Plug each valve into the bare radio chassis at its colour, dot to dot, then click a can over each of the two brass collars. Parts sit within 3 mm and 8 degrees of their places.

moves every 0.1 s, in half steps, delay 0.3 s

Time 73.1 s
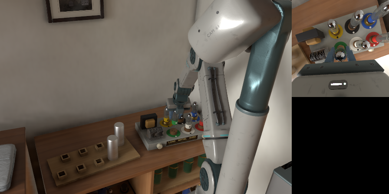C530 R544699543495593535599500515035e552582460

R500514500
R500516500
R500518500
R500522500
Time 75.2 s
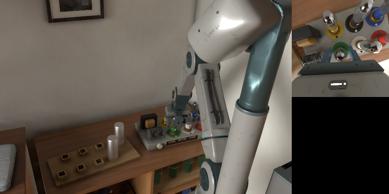C530 R544708543496593535599499514054e551587465

R500432486
R494410482500496500503
R486396478500492500500
R472400474500488500503
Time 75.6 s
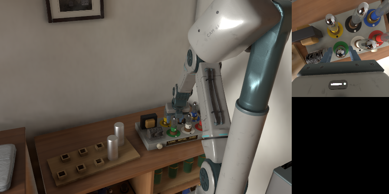C530 R544702542496593536599499514054e551584462

R452410469500486500500
R428438469500484500504
R408472469500482502500
R396504473500482502504
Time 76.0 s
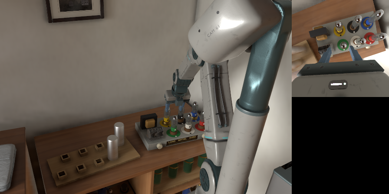C530 R540681537494593535598499520060e552573450

R394526476500484500500
R392540478500484500504
R394544478500482500500
R396544479500482502500
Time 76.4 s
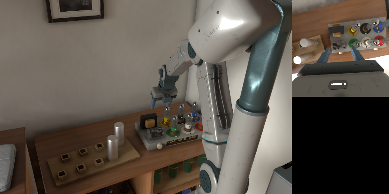C530 R521677531489593535595500532068e547569443

R396544479500482502500
R398544479500484502500
R402542481502486500500
R418534483502488500500
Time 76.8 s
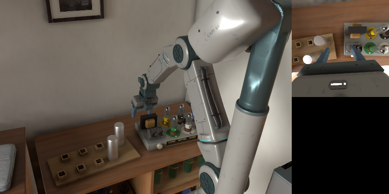C530 R498686526484593533590500544072e537573446

R444522487
R472512494500498502500
hold
R498500500
